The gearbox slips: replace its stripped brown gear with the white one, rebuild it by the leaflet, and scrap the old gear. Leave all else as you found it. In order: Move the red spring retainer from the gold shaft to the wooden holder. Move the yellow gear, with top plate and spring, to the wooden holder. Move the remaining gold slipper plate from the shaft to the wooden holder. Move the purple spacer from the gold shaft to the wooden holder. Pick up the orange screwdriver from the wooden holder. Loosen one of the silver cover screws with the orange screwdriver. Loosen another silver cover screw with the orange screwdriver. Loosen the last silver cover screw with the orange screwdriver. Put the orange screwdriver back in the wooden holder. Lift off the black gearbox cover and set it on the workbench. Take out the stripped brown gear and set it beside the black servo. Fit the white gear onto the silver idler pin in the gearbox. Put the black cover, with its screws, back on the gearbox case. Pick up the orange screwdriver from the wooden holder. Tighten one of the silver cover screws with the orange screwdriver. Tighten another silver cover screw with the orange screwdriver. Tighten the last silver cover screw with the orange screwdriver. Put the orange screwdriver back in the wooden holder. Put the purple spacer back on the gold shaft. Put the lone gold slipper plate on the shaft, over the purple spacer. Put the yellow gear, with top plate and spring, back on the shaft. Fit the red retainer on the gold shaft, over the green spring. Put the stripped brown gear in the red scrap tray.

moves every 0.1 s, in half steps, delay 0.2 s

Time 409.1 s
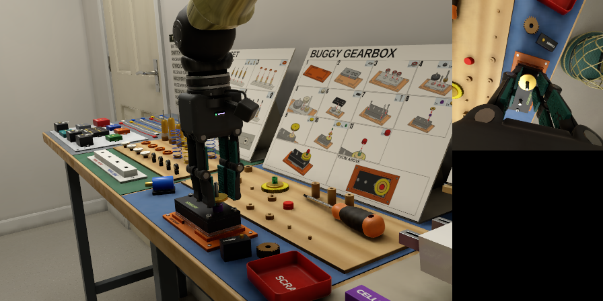C514 R492555415501600500414501449031e532437319

R500508500
R500504500
hold
hold
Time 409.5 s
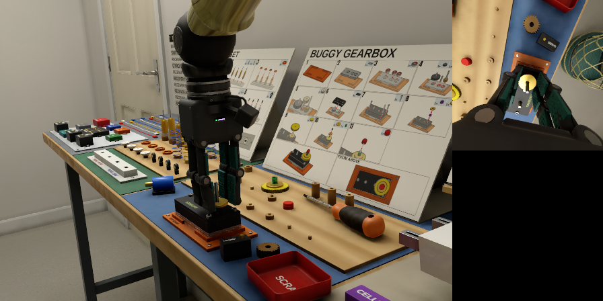C514 R492557415501600500414501449031e531437320

R500500500500500500535
hold
hold
hold
hold
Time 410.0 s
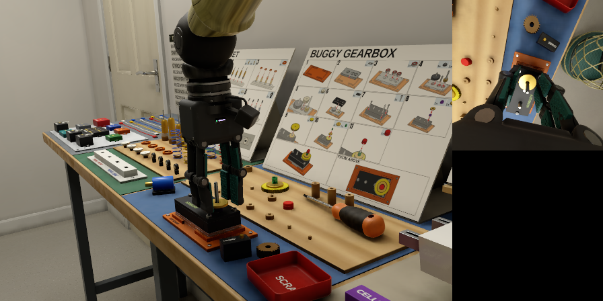C514 R492557415501600500414501449062e532437320

hold
R498484498
R498460498e501486485
R505440513500494500500
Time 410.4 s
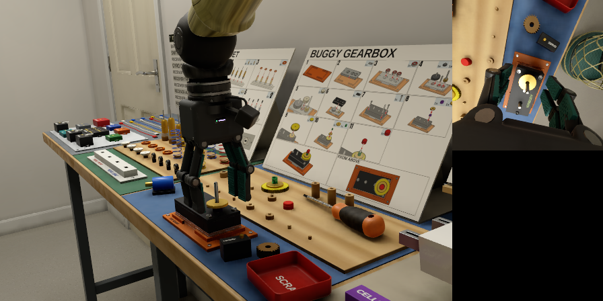C514 R492557415501600500414501449066e531437319

R517436535500488500500
R530456559498476500500e491498524
R541488581498464500500e491524545
R547512592500456500500e488538560
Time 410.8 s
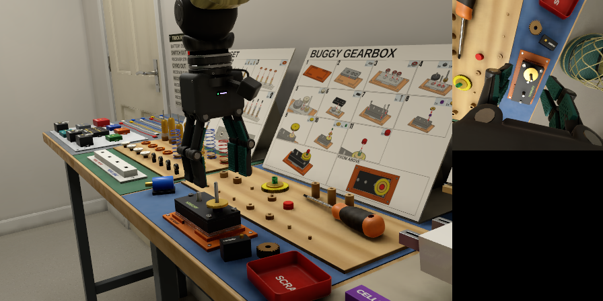C514 R494546418500600500416501446066e531433318

R548518594502454500500e485542564
R550518594502452500500e483546565
R548516594502452500500e479548568
R550520594502454498500e475550568
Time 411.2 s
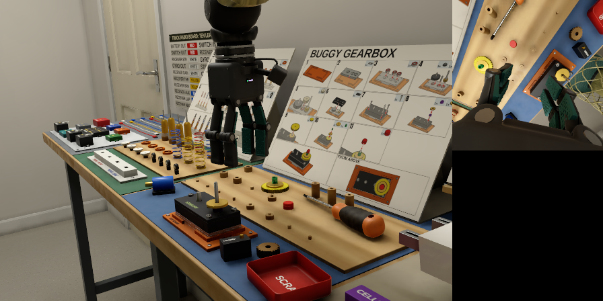C514 R504546437500600499436499423066e528440330

R547524590502456498500e471552569
R537530570502464498500e475552558
R521536543504478497500
R509532516
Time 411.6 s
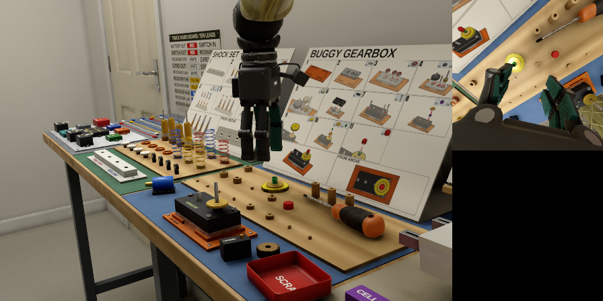C514 R515551459499600499470499405066e521454348

R503516504
R500506500
hold
R500502500500500500500
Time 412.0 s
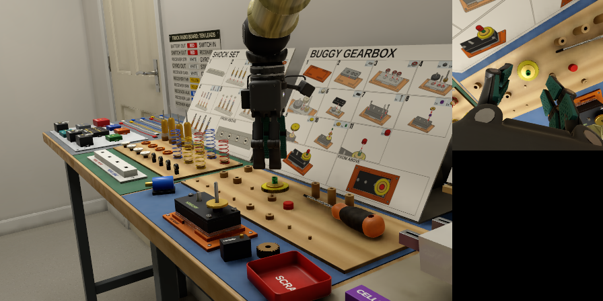C514 R517556463500600500476500403066e520457350

hold
hold
hold
R506504499
